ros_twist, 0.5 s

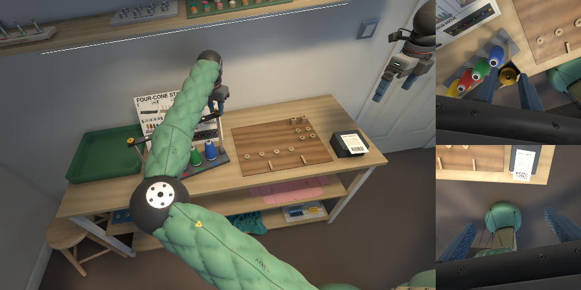R 579 -213 424, 0 0 -100, 0 -100 0, 110. L 919 254 300, 0 0 -100, -81 -58 0, 34. Base. Camera 271 464 855, 64 -19 -75, -39 -91 -11

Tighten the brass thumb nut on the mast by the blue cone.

right_twist: {linear: {x: 0.000, y: 0.000, z: 0.000}, angular: {x: 0.00, y: 0.00, z: 0.00}}
right_gripper: {position: 0.110}
left_twist: {linear: {x: 0.000, y: 0.001, z: 0.001}, angular: {x: 0.01, y: -0.01, z: 1.25}}
left_gripper: {position: 0.000}
cmd_vel: {linear: {x: 0.000, y: 0.000}, angular: {z: 0.000}}
